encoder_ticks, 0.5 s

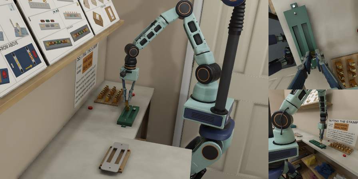R joints 18 29 41 117 -28 44 118, 433 120 910, 0 0 -100, 98 22 0, 15. Torso joints 346. Base. Camera -293 1864 1665, 34 -87 -35, -91 -40 10
2251,2380,2519,3384,1731,2544,3390,15,346,0,0,2048

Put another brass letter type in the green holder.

2222,2405,2487,3404,1704,2502,3418,11,346,0,0,2048
